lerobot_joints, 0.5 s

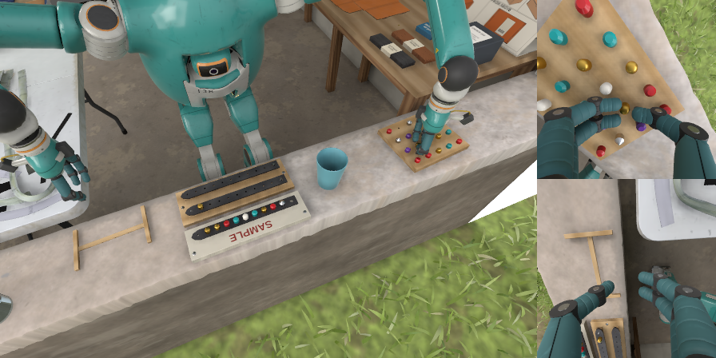R joints 90 117 -62 126 106 -77 -146, 381 -398 122, -1 1 -100, -100 0 1, 33, tips 0 -25 145, 12 24 146, -12 24 147. L joints 117 92 -107 90 -76 66 -20, 519 454 23, -1 0 -100, 79 -62 -1, 12, tips 0 15 129, 12 -14 130, -12 -14 131. Torso joints 334. Base. Camera 901 -101 679, -55 16 -82, 36 93 -5
{"right_j1.pos": 89.7, "right_j2.pos": 117.2, "right_j3.pos": -62.1, "right_j4.pos": 126.1, "right_j5.pos": 106.3, "right_j6.pos": -77.2, "right_j7.pos": -146.0, "right_grip.pos": 26, "right_thumb_x.pos": 0.0, "right_thumb_y.pos": -25.4, "right_thumb_z.pos": 145.1, "right_index_x.pos": 11.5, "right_index_y.pos": 24.2, "right_index_z.pos": 146.3, "right_middle_x.pos": -11.5, "right_middle_y.pos": 24.4, "right_middle_z.pos": 146.6, "left_j1.pos": 117.0, "left_j2.pos": 92.2, "left_j3.pos": -106.8, "left_j4.pos": 90.1, "left_j5.pos": -75.6, "left_j6.pos": 66.0, "left_j7.pos": -19.7, "left_grip.pos": 9, "left_thumb_x.pos": 0.0, "left_thumb_y.pos": 15.2, "left_thumb_z.pos": 129.3, "left_index_x.pos": 11.5, "left_index_y.pos": -13.8, "left_index_z.pos": 130.4, "left_middle_x.pos": -11.5, "left_middle_y.pos": -13.8, "left_middle_z.pos": 130.6, "t1.pos": 334.5, "forward.pos": 0.0, "left.pos": 0.0, "turn_left.pos": 0.0}

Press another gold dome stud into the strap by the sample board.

{"right_j1.pos": 89.6, "right_j2.pos": 117.1, "right_j3.pos": -62.2, "right_j4.pos": 126.1, "right_j5.pos": 106.2, "right_j6.pos": -77.1, "right_j7.pos": -145.9, "right_grip.pos": 26, "right_thumb_x.pos": 0.0, "right_thumb_y.pos": -26.2, "right_thumb_z.pos": 145.1, "right_index_x.pos": 11.5, "right_index_y.pos": 23.6, "right_index_z.pos": 146.4, "right_middle_x.pos": -11.5, "right_middle_y.pos": 24.5, "right_middle_z.pos": 146.5, "left_j1.pos": 115.9, "left_j2.pos": 92.0, "left_j3.pos": -106.1, "left_j4.pos": 89.9, "left_j5.pos": -75.7, "left_j6.pos": 65.7, "left_j7.pos": -19.7, "left_grip.pos": 0, "left_thumb_x.pos": 0.0, "left_thumb_y.pos": 6.9, "left_thumb_z.pos": 129.4, "left_index_x.pos": 11.5, "left_index_y.pos": -4.1, "left_index_z.pos": 130.4, "left_middle_x.pos": -11.5, "left_middle_y.pos": -4.2, "left_middle_z.pos": 130.7, "t1.pos": 335.5, "forward.pos": 0.1, "left.pos": 0.0, "turn_left.pos": 0.0}
